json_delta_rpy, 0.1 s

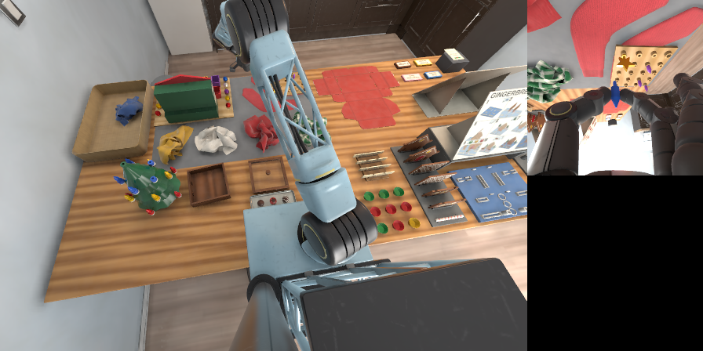R 914 59 974, 15 -57 -81, 99 7 13, 9, tips 0 -17 175, 30 94 177, 0 16 178, -30 94 176. Base. Camera 1 195 1655, 43 -7 -90, -15 -99 0

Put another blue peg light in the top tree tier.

{"arm": {"position": {"x": -16.6, "y": 20.0, "z": 4.9}, "rotation": {"roll": -0.2, "pitch": 0.2, "yaw": -5.2}, "grip": 0.00}}
